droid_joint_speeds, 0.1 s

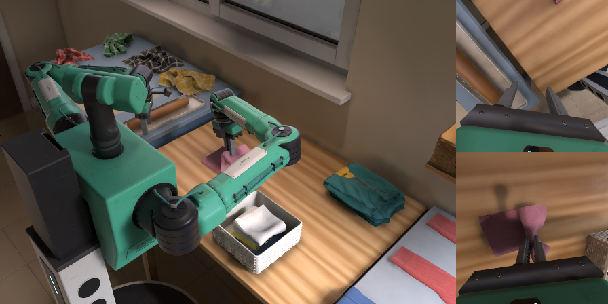R joints 94 0 -98 80 -87 95 -102, 564 82 83, -1 -21 -98, 0 -98 21, 9. L joints 98 81 -90 135 96 -94 9, 385 355 143, 0 -1 -100, -72 -70 1, 60. Torso joints 510. Base. Camera -336 -861 1114, 54 57 -62, 73 -69 0

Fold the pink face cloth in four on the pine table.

[0.00, -0.08, -0.04, -0.07, -0.01, 0.05, -0.04, 0.96, 0.00, 0.00, 0.00, 0.00, 0.00, 0.00, 0.00, 0.46, 0.000, 0.000, 0.000, 0.00]
